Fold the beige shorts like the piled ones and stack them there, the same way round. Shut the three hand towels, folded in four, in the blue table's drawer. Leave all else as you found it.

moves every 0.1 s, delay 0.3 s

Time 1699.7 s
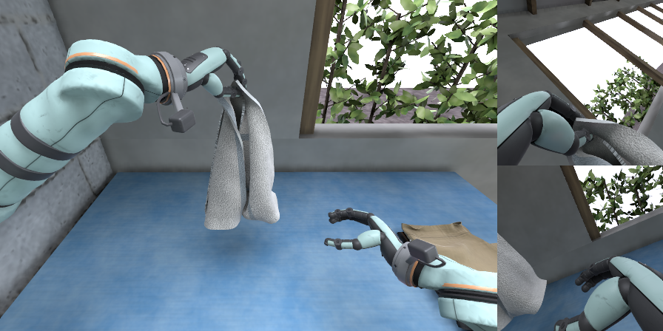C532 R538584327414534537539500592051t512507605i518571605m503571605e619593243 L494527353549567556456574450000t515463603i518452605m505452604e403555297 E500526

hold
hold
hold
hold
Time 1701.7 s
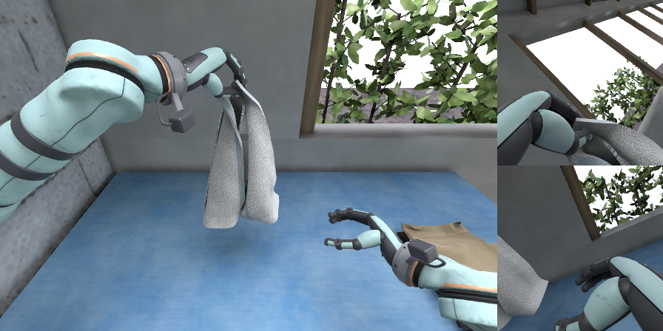C532 R538584327414534537539500592051t512507605i518571605m503571605e619593243 L494527353549567556456574450000t515463603i518452605m505452604e403555297 E500526

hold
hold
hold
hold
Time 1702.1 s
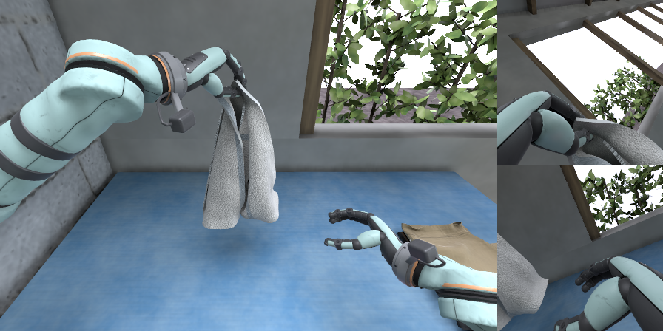C532 R538584327414534537539500592051t512507605i518571605m503571605e619593243 L494527353549567556456574450000t515463603i518452605m505452604e403555297 E500526

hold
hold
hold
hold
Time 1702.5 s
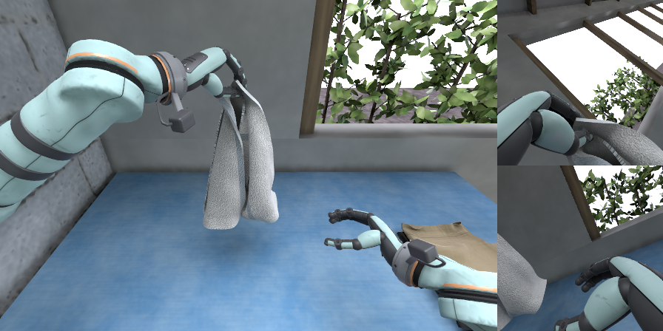C532 R538584327414534537539500592051t512507605i518571605m503571605e619593243 L494527353549567556456574450000t515463603i518452605m505452604e403555297 E500526

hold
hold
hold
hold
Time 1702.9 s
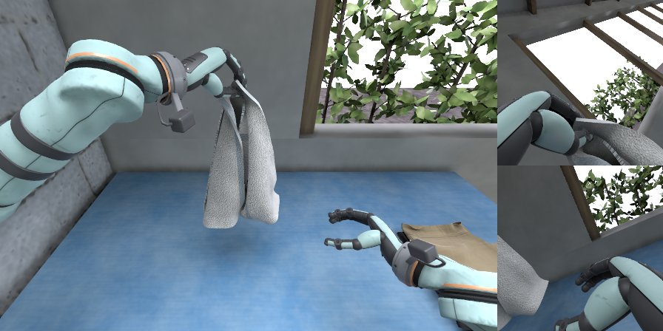C532 R538584327414534537539500592051t512507605i518571605m503571605e619593243 L494527353549567556456574450000t515463603i518452605m505452604e403555297 E500526

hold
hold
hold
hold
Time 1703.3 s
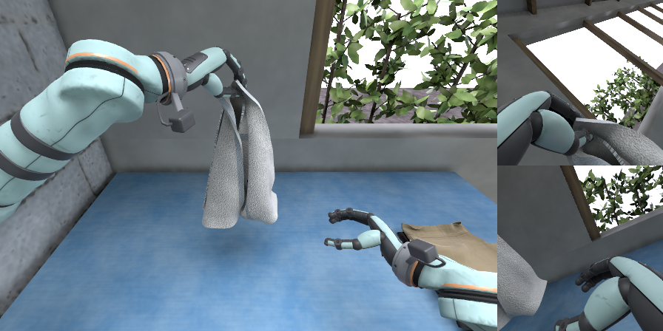C532 R538584327414534537539500592051t512507605i518571605m503571605e619593243 L494527353549567556456574450000t515463603i518452605m505452604e403555297 E500526

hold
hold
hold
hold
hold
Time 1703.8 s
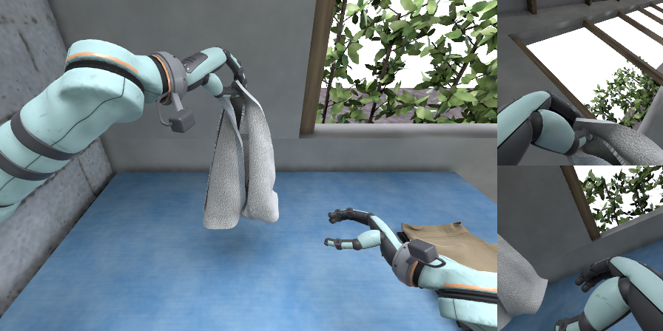C532 R538584327414534537539500592051t512507605i518571605m503571605e619593243 L494527353549567556456574450000t515463603i518452605m505452604e403555297 E500526

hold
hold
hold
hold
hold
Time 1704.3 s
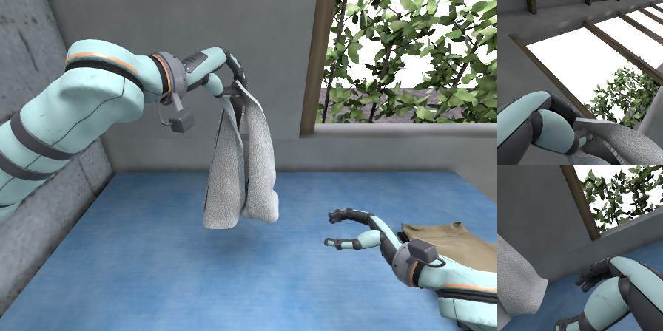C532 R538584327414534537539500592051t512507605i518571605m503571605e619593243 L494527353549567556456574450000t515463603i518452605m505452604e403555297 E500526

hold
R499499499501501503500 L501495498500498500500
R499501499503501506500 L502491498500495500500
R500502499505502508500 L504488498500493500500
R501502499506503510500 L505486498500491500500
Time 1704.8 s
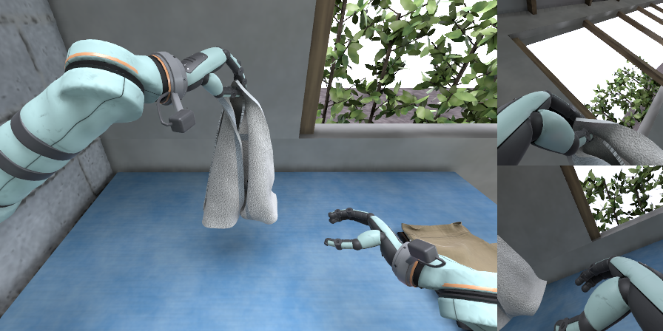C532 R538584327413532537540500592051t512507605i518571605m503571605e619595243 L494526353549567556456574449000t515463603i518452605m505452604e403555298 E500526

R500502500506503512500 L505484498500490500500
R499502501506503512500 L505484498501490500500
R499502502506504512500 L504485498501491500500
R499502502506504512500 L504486498500491500500
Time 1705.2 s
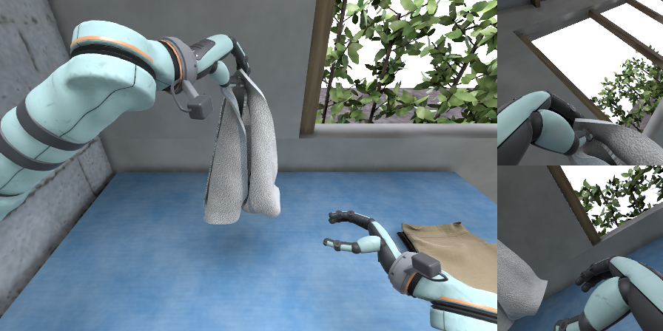C532 R538585328411516543543498590051t512507605i518571605m503571605e612606236 L496521353541567562463574444000t515462602i518452605m505452604e408550300 E500526

R499502503506503512500 L504486498500490500500
R499501503506503512500 L504487498500490500500
R499501503507503512500 L504487499500490500500
R498501504507503512500 L504487498501490500500
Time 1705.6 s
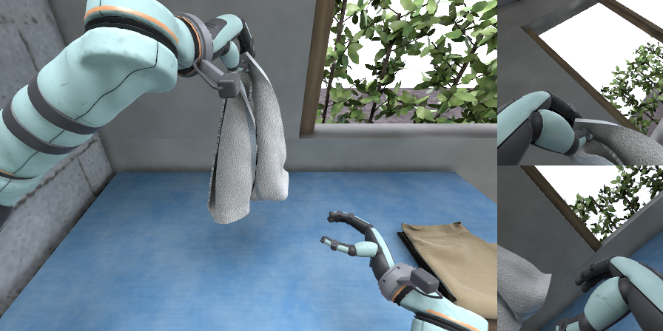C532 R538586330412495548548498588051t512507605i518571605m503571605e600617230 L498515353532567567472574439000t515462603i518452605m505452604e415544302 E500526

R498500505506503512500 L504488498501491500500
R498500505506503513500 L503489498500491500500
R498500505506504512500 L503490499500491500500
R498500505507504511500 L503490499500492500500
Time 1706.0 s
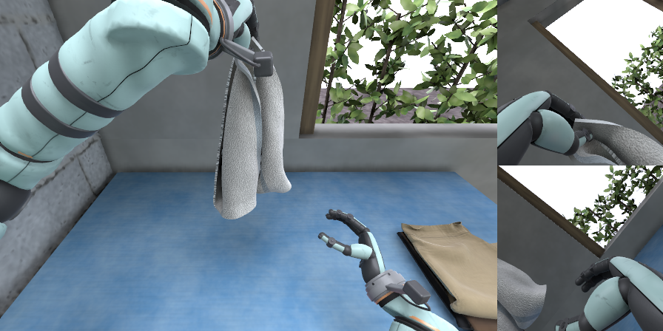C532 R538586332417475550552499585051t512507605i518571605m503571605e586625227 L499510353521567571481575436000t515463603i518452605m506452604e422538304 E500526

R497500506508504511500 L502490498500493500500e510488499
R496499507508504511500 L502490498500494500500e509490499
R496497508508504510500 L502490498501495500500
R495497510508504510500 L502491499500496500500
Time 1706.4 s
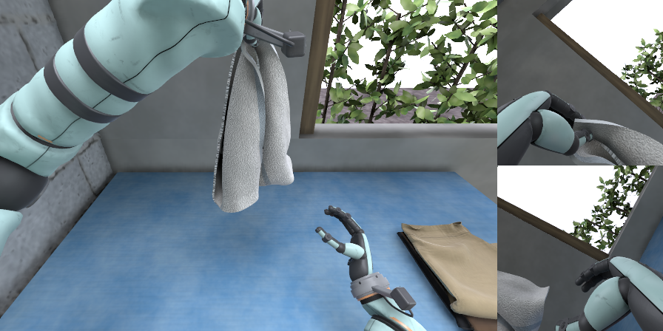C532 R537586335426455551557499582051t512507605i518571605m503571605e571630227 L501507353512567573489574434000t515463603i518452605m506452604e429534304 E500526

R495496512508504510500 L502491499500495500500
R494495512508504510500 L502491499500495500500
R493495512508504510500 L502491499501495500500
R493495513508504510500e476494521 L501492498501495500500
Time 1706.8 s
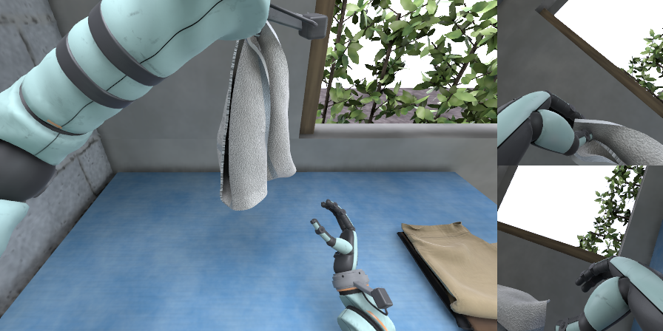C532 R536585340438438548562498578051t512507605i518571605m503571605e557631231 L502503353507567574494574433000t515463603i518452605m506452604e434530303 E500526

R492494515508505510500e481493524 L501492498500495500500
R493493515508505511500e484492527 L502493499500495500500
R493493516508504511500e486491528 L502494499500495500500
R492493516508504510500e488489529 L501493499500495500500
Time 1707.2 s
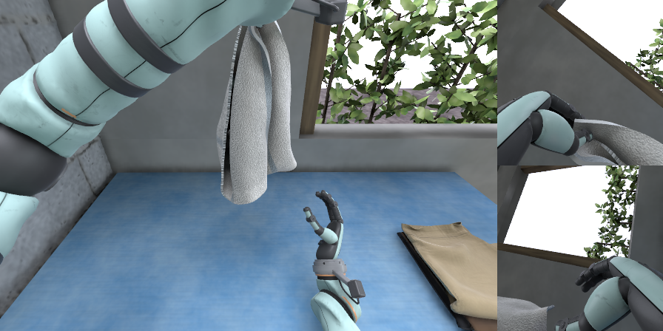C532 R533583346451424542567498574051t512507605i518571605m503571605e547629240 L502500354501567574499574433000t515463603i518452605m506452604e438528303 E500526

R493494512506503507500e492490523 L500495499
R496495507503502505500e495493515 L500496498501498500500
R498496502
hold
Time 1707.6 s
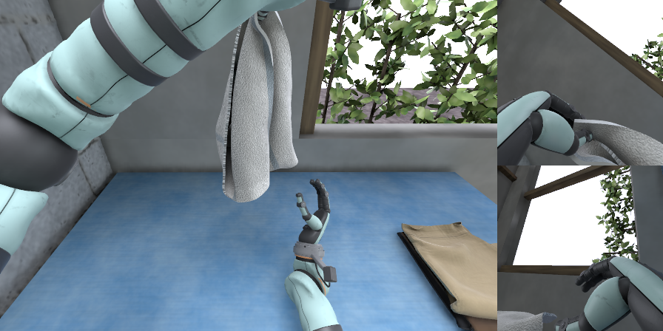C532 R531580353465413535572499570051t512507605i518571605m503571605e542625252 L503498354496567574504574433000t515463603i518452605m506452604e442526302 E500526

hold
hold
hold
hold
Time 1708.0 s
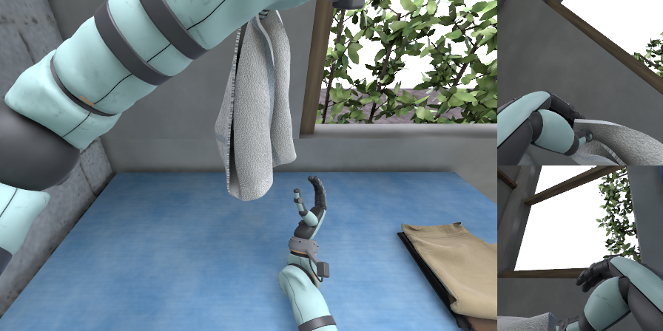C532 R531580354467412534572500569051t512507605i518571605m503571605e541624253 L503498354495567574504575434000t515463603i518452605m506452604e442525302 E500526

hold
L500498498
hold
hold
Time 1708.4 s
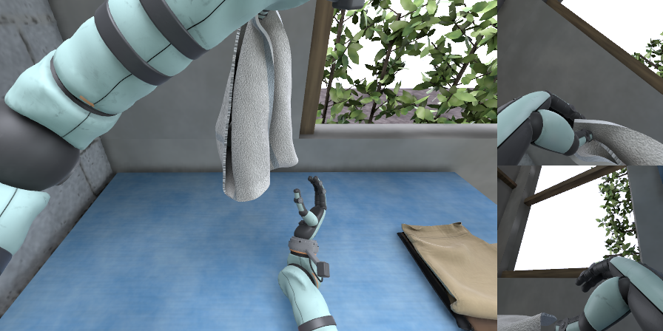C532 R531580354467412534572500569051t512507605i518571605m503571605e541624253 L503498354495567574504575434000t515463603i518452605m506452604e442525302 E500526

hold
hold
hold
hold
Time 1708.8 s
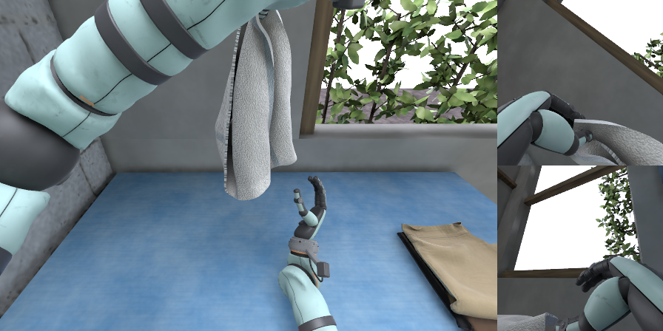C532 R531580354467412534572500569051t512507605i518571605m503571605e541624253 L503498354495567574504575434000t515463603i518452605m506452604e442525302 E500526

hold
hold
hold
hold
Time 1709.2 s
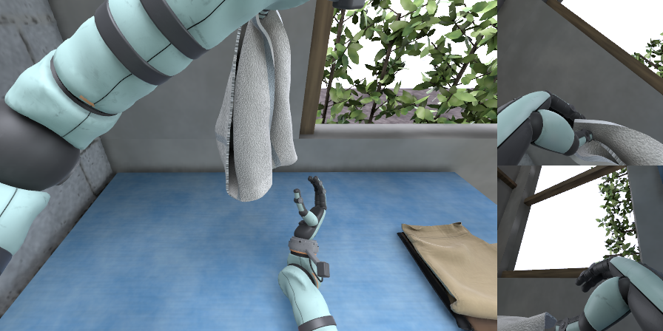C532 R531580354467412534572500569051t512507605i518571605m503571605e541624253 L503498354496567574504575434000t515463603i518452605m506452604e442525302 E500526

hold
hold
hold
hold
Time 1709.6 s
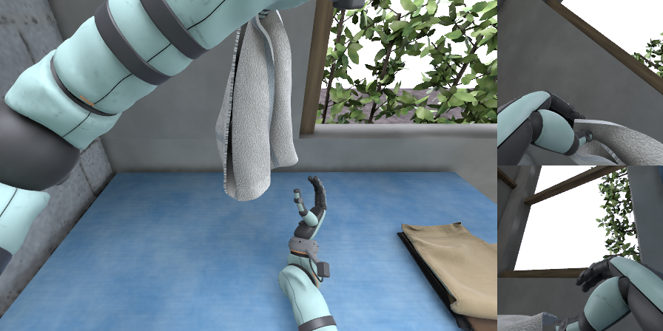C532 R531580354467412534572500569051t512507605i518571605m503571605e541624253 L503498354496567574504575434000t515463603i518452605m506452604e442525302 E500526

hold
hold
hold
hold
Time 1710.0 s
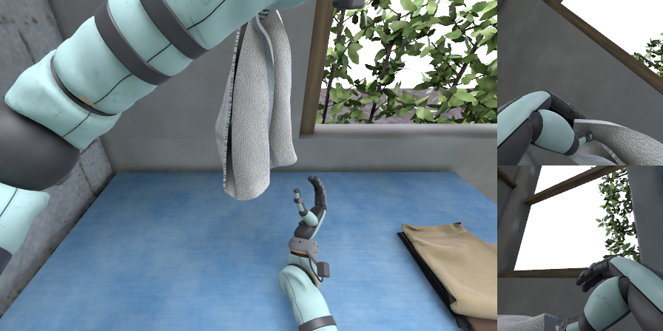C532 R531580354467412534572500569051t512507605i518571605m503571605e541624253 L503498354496567574504575434000t515463603i518452605m506452604e442525302 E500526

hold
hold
R499496501502502499500
R498493503503504497500e504496512
R496490505504506494500e508494516
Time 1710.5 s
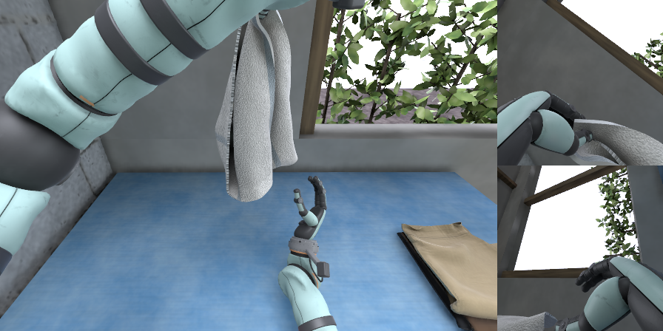C532 R531580354467412534572500569051t512507605i518571605m503571605e541624253 L503498354496567574504575434000t515463603i518452605m506452604e442525302 E500526

R495487506505507493500e508492520
R495486507505508493500t500504500i500497500m500498500e508491521
R495486507505508492500t500501500i500499500m500499500e508490521
R495486507505508492500e508489521
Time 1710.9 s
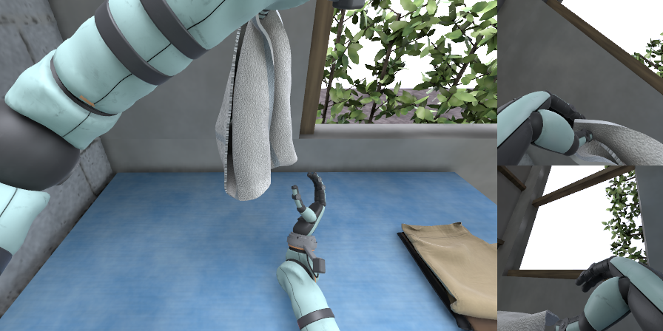C532 R529577356464412532577492564051t512507605i518571605m503571605e544622259 L503498354496567574504575434000t515463603i518452605m506452604e442525302 E500526

R495486507506508492500e507488521
R496486507506508493500e503488520
R496486506505508493500e501488517
R496489504503506494500
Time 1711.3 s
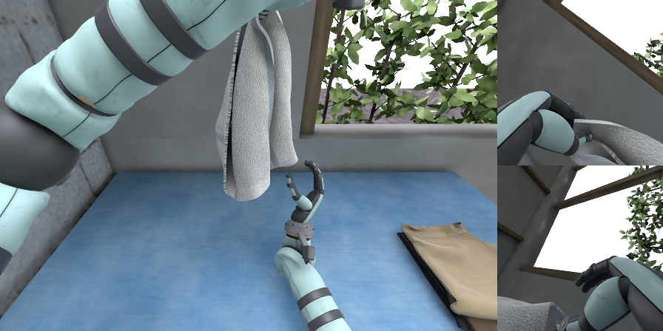C532 R527571359458414530582478552048t513509605i518569605m503570605e547617268 L503498354495567574504575434000t515463603i518452605m506452604e442525302 E500526

R497492502502504496500
hold
hold
hold
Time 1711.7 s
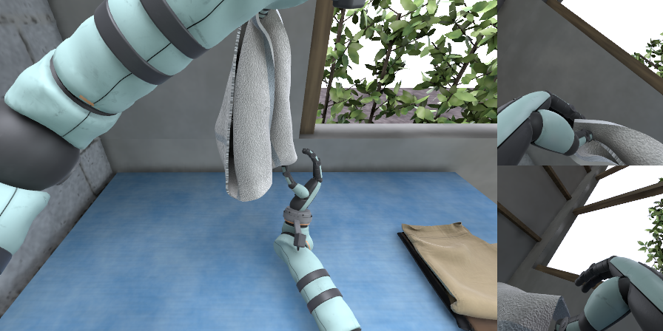C532 R525567362453417529585467542048t513509605i518570605m503570605e548613273 L503498354495567574504575434000t515463603i518452605m506452604e442525302 E500526

hold
hold
hold
R500498499501500500500
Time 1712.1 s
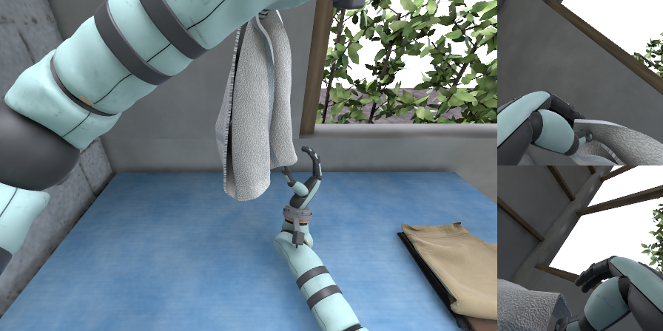C532 R525566362452417530585466541048t513509605i518570605m503570605e547613273 L503498354495567574504575434000t515463603i518452605m506452604e442525302 E500526

R499496499502500500500
R498494500503499501500
R497493501504498502500t500501500m500499500
R496491501505498503500t500499500
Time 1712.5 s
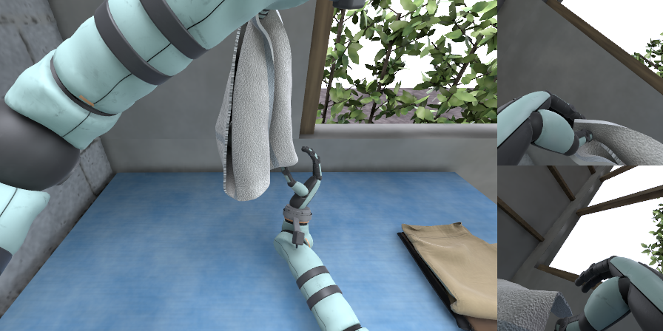C532 R525566362453417529585466541048t513509605i518570605m503570605e547613274 L503498354495567574504575434000t515463603i518452605m506452604e442525302 E500526

R496490501505498503500t500505500i500496500m500498500
R495490501506497503500t500501500i500499500m500499500
R495490502506497503500t500506500i500496500m500497500
R496490502506498503500t500499500i500501500m500499500
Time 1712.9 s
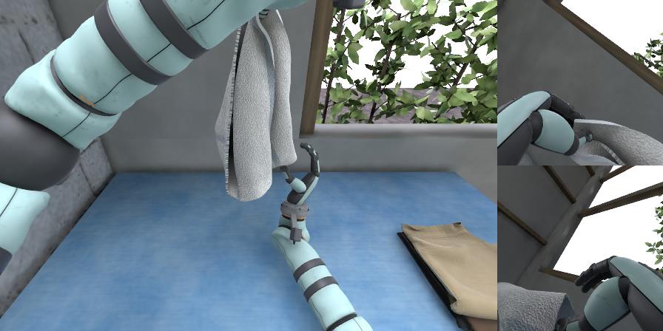C532 R524564363455414522585466541048t513509605i518570605m503570605e546609278 L503498354495567574504575434000t515463603i518452605m506452604e442525302 E500526

R496490501506498503500
R496490501505498503500m500501500
R496491500504498502500
R498493499503499501500
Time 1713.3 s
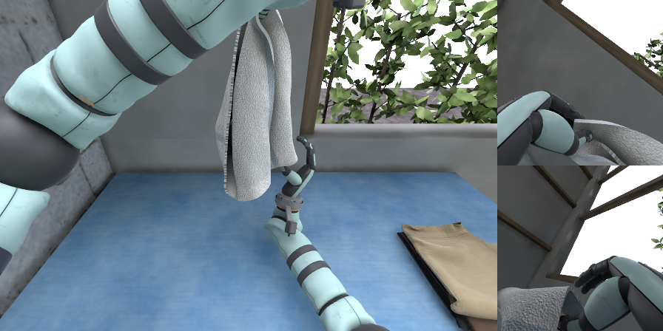C532 R522560364458410512585466541043t513512605i518567605m503568606e543601285 L503498354495567574504575434000t515463603i518452605m506452604e442525302 E500526

hold
hold
R500498498
hold
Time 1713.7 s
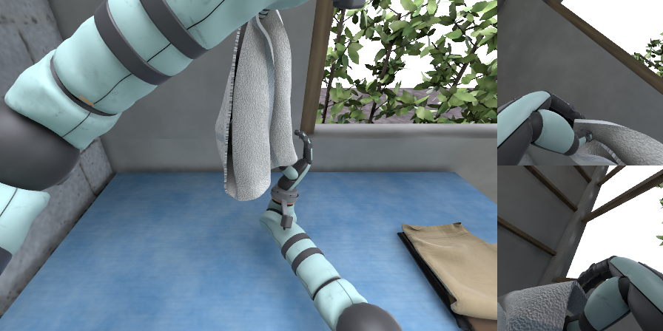C532 R521557365460409506585466541045t512510605i518568605m503568606e541597287 L503498354495567574504575434000t515463603i518452605m506452604e442525302 E500526

Rt500502500i500498500m500498500
Rt500505500i500495500m500495500
Rm500495500
Rt500505500i500495500m500496500
Rt501509498i500494499m500497499
